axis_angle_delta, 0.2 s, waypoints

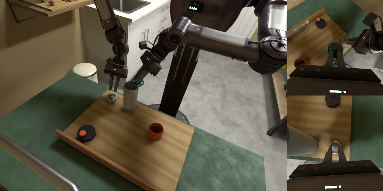R 330 -326 74, 50 0 -87, 1 -100 0, 18. L 348 -194 200, 30 -45 -84, -83 -55 0, 12. Base. Camera 879 -43 644, -70 -14 -70, -30 95 10

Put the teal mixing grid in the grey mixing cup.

right position: -0.1 0.0 0.0
left position: 0.0 -0.1 -0.2; rotation: -0.02 0.04 1.00 0.8; gripper: 0.8
base: 0.0 0.1 0.0
